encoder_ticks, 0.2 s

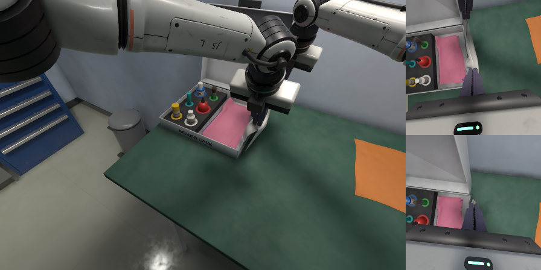R joints 99 33 -96 57 84 -79 -118, 677 -314 149, 30 -10 -95, -58 -81 -10, 3. L joints 115 -15 -114 68 -73 54 45, 515 -196 150, 35 -25 -90, -58 -81 0, 2. Torso joints 313. Base. Head -5 46. Camera 150 -7 483, 69 -6 -72, -9 -100 0
3174,2423,954,2701,3008,1144,701,3,3358,1876,754,2817,1215,2666,2561,2,313,0,0,2048,1990,2571

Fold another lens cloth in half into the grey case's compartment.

3172,2417,954,2697,3006,1147,703,3,3357,1882,753,2821,1214,2665,2558,3,313,0,0,2048,1992,2571
